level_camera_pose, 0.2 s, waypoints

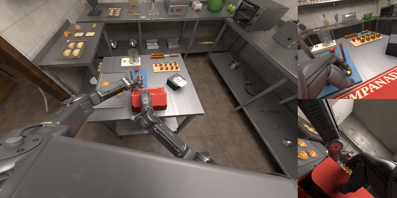R -39 532 339, -9 82 57, -12 -58 81, 52, tips 12 7 105, 18 71 105, 3 71 105, -10 71 102, -23 73 92. L -58 641 532, 50 87 4, 8 0 -100, 22, tips 13 -22 105, 18 -56 106, 3 -56 105, -11 -57 102, -23 -58 92. Base. Head 9 58. Camera 711, 0 85 53, 100 0 0
R490633335491582557488442581052t500500500i500500500m500500500r500500500l500500500 L486660383550587504508500400022t500500500i500500500m500500500r500500500l500500500 B500500500 E500500

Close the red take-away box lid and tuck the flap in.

R490639337491579560488439578051t501501500 Lr500501500
